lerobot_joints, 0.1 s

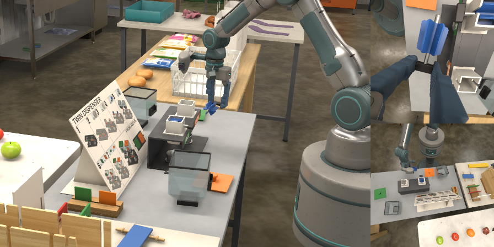R joints 24 36 95 0 49 69, 558 -237 203, -1 1 -100, 100 -6 -1, 34. Torso joints 203. Base. Camera -29 1536 888, 34 -86 -38, -92 -38 4
{"j1.pos": 24.2, "j2.pos": 36.4, "j3.pos": 95.3, "j4.pos": 0.2, "j5.pos": 49.0, "j6.pos": 68.8, "grip.pos": 38, "t1.pos": 203.4, "forward.pos": 0.0, "left.pos": 0.0, "turn_left.pos": 0.0}

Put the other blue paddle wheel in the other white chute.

{"j1.pos": 25.0, "j2.pos": 37.9, "j3.pos": 90.0, "j4.pos": 0.1, "j5.pos": 52.1, "j6.pos": 94.1, "grip.pos": 0, "t1.pos": 203.4, "forward.pos": -0.1, "left.pos": 0.1, "turn_left.pos": 0.0}
